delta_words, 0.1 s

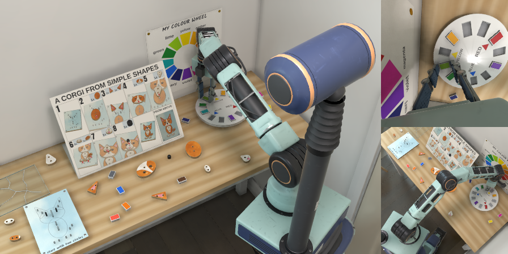R 34 1275 1486, 0 100 0, 82 0 -58, 37. Base. Camera 1314, -2 70 71, 100 2 0

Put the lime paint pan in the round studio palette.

R up 1 tipaway 0 open 7
